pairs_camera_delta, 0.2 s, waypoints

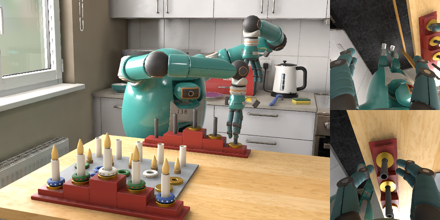R 266 84 1518, -1 98 21, -41 19 -89, 50, tips 0 -34 146, 12 33 146, -12 33 147. L 359 -125 1715, 0 98 19, -66 14 -74, 126, tips 0 75 145, 12 -74 147, -12 -74 147. Base. Camera 467, 1 -98 -20

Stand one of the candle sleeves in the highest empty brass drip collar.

R: position x=-17 y=-44 z=-15 rotation rx=-0.4 ry=+0.1 rz=-0.3 grip=+8 thumb thumb_x=+0 thumb_y=-4 thumb_z=+0 index index_x=+0 index_y=+4 index_z=+0 middle middle_x=+0 middle_y=+4 middle_z=+0 | L: position x=+0 y=+0 z=+0 | base forward=+0 left=+0 turn_left=+0.0
